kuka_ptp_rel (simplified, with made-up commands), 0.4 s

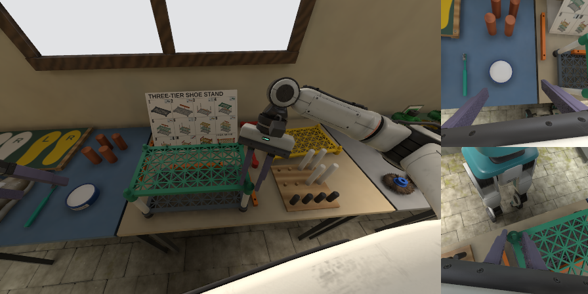R joints 63 51 -60 114 103 -99 -80, 337 -162 191, -31 28 -91, 61 79 4, 36. L joints 29 65 -10 97 78 -96 13, 475 429 196, 25 -20 -95, -5 -98 20, 128. Torso joints 395. Base. Head -15 47. Camera 147 -20 584, 66 -18 -73, -26 -97 0

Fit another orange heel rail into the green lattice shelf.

R: PTP_REL {A1 -0.12, A2 -0.02, A3 -0.08, A4 0.01, A5 -0.15, A6 0.11, A7 -0.04}
L: PTP_REL {A1 10.38, A2 -12.23, A3 -10.17, A4 -1.54, A5 -8.35, A6 -3.52, A7 0.88}
SET_torso({t1 1.2})
